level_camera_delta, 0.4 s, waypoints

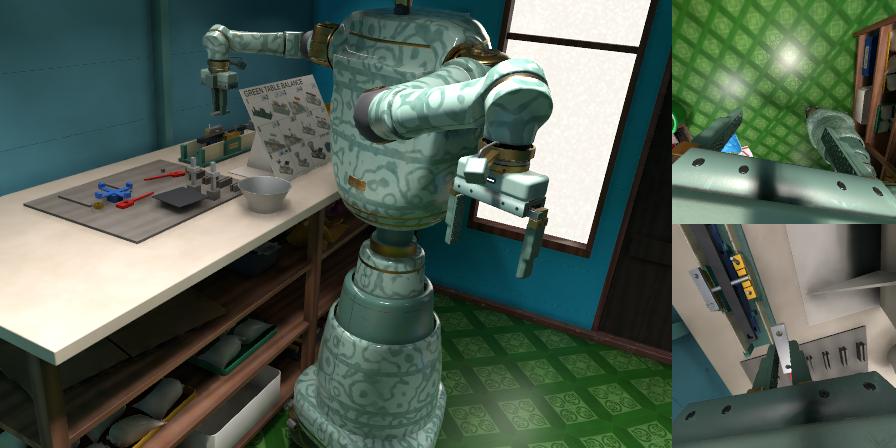R -332 423 1830, 1 100 0, 84 -1 -54, 16. L 230 334 724, 0 100 0, -63 0 78, 110. Base. Camera 603, 3 39 92, 100 -7 0

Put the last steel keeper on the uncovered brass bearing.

R516541595501494500484 L500500500 B500500500
